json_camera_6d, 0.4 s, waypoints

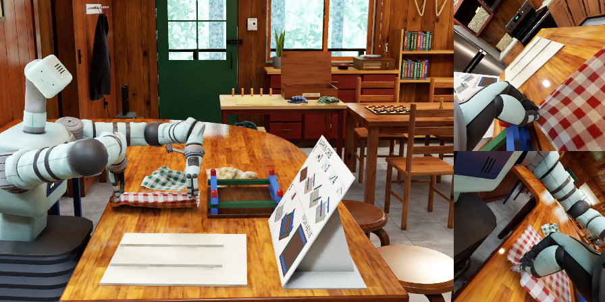R -335 130 1775, 0 97 25, 3 -25 97, 0, tips 12 33 104, 18 40 105, 3 40 105. L -107 132 1768, 1 97 24, -12 -24 96, 0, tips 13 -32 105, 18 -42 105, 3 -37 104. Base. Camera 1626, 0 -97 -24
{"right": {"position": [-0.335, 0.130, 1.775], "rotation": [-0.999, -0.012, 0.032, 0.034, -0.253, 0.967], "gripper": 0.000, "thumb": [0.012, 0.033, 0.104], "index": [0.018, 0.040, 0.105], "middle": [0.003, 0.040, 0.105]}, "left": {"position": [-0.107, 0.132, 1.768], "rotation": [-0.992, 0.036, -0.118, -0.123, -0.237, 0.964], "gripper": 0.000, "thumb": [0.013, -0.032, 0.105], "index": [0.018, -0.042, 0.105], "middle": [0.003, -0.037, 0.104]}, "base": [0.000, 0.000, 0.000]}

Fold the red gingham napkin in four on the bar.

{"right": {"position": [-0.337, 0.163, 1.735], "rotation": [-1.000, -0.009, 0.030, 0.031, -0.250, 0.968], "gripper": 0.000, "thumb": [0.016, 0.061, 0.090], "index": [0.015, 0.022, 0.095], "middle": [0.004, 0.030, 0.100]}, "left": {"position": [-0.108, 0.165, 1.728], "rotation": [-0.991, 0.034, -0.127, -0.132, -0.244, 0.961], "gripper": 0.000, "thumb": [0.016, -0.062, 0.089], "index": [0.015, -0.023, 0.096], "middle": [0.005, -0.029, 0.100]}, "base": [0.000, 0.000, 0.000]}
